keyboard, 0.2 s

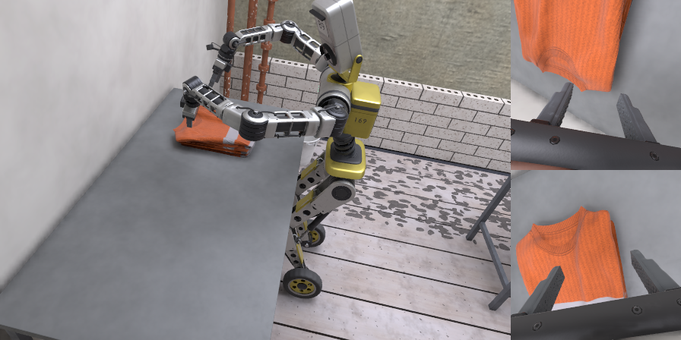R -114 776 1557, -33 94 -10, 20 17 96, 90. L -176 797 1270, -9 89 44, -18 42 -89, 60. Base. Camera 1778, 6 63 77, 99 -10 0

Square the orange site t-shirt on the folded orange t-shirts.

L> a3 f6 w2 j1
